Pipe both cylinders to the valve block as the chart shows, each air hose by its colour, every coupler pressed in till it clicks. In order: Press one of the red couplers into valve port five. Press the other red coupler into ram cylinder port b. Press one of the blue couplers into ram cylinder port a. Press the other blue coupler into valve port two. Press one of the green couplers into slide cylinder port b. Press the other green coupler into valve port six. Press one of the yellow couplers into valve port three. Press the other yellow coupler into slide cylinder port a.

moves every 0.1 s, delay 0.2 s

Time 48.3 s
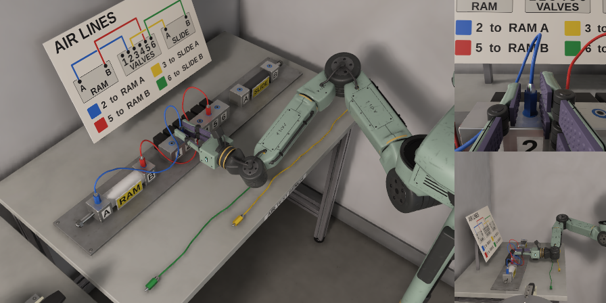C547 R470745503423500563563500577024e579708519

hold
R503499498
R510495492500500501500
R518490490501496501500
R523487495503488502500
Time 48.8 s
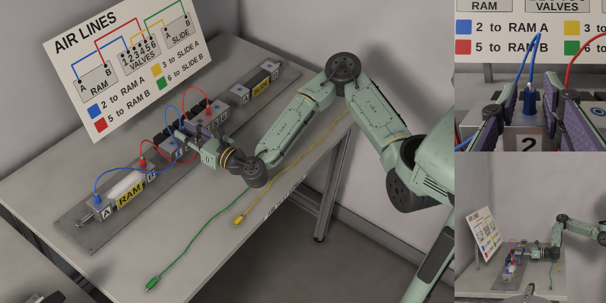C547 R471744502423501563563500577028e579708520

R527486503503481503500
R530487505502477503500e582493514
R533487504502475502500e591498508
R533488502501476501500e587497499
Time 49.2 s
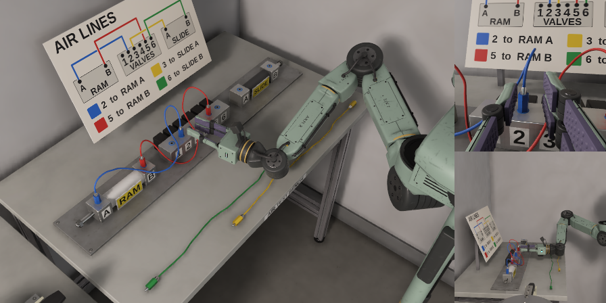C547 R481739501412496548548499588028e594702523

R532490501500477499500
R531492500499478497500
R529495499499480495500
R527497498499482493500
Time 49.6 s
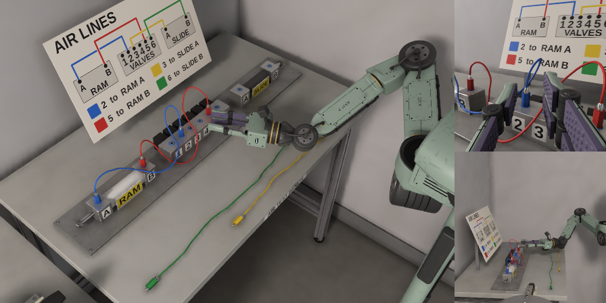C547 R495734501401496517517499599028e628701523

R526498498499483492500
R524499499499485491500
R523500500500486489500
R523502499501486487500
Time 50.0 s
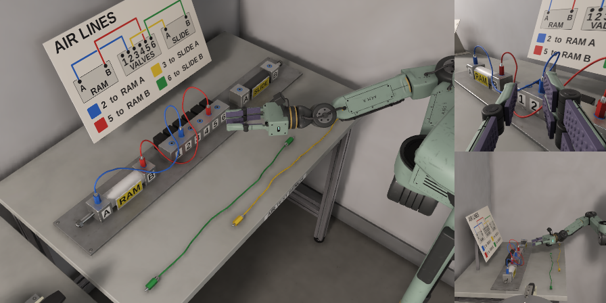C547 R506733500400506492492500600028e653709517

R524503499502485485500
R526505498503484482500e507512497
R527507499504484480500
R526509499506484478500
